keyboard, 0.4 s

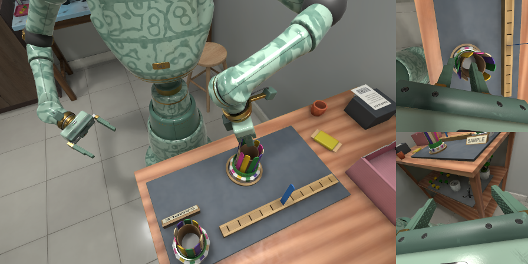R -365 648 439, 85 33 -41, -45 6 -89, 110. L 126 534 366, 33 94 3, 9 0 -100, 30. Base. Camera 1495, -3 81 59, 100 4 0

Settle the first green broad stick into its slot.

L> d6 r47 w2 e11 l1
